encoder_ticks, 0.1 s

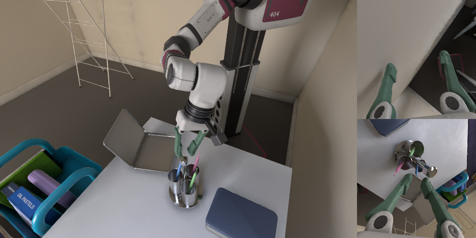R joints 25 59 74 -142 98 -11, 449 -511 971, 9 -31 -95, 0 -95 31, 22. L joints 42 129 129 -59 85 -139, 273 288 1285, 45 16 -88, 4 -99 -16, 100. Torso joints 818. Camera 724 -585 1376, -69 16 -70, 28 96 -6
2331,2720,2889,435,3158,1921,22,2530,3518,3518,1382,3019,468,100,818

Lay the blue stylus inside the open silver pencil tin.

2330,2716,2881,430,3150,1916,22,2529,3520,3518,1382,3017,467,100,818
